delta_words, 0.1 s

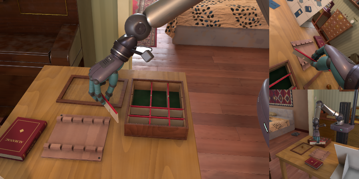R -86 490 624, -4 100 -2, -86 -5 -50, 0, tips 15 41 125, 24 55 125, 6 55 125, -10 42 56, -22 42 51. Camera 589, 1 59 81, 100 -1 0

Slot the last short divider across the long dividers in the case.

R right 58 up 3 away 33 tipnear 1 ccw 19 tipleft 1t501515495i498492497m499493497r500500500l501499501
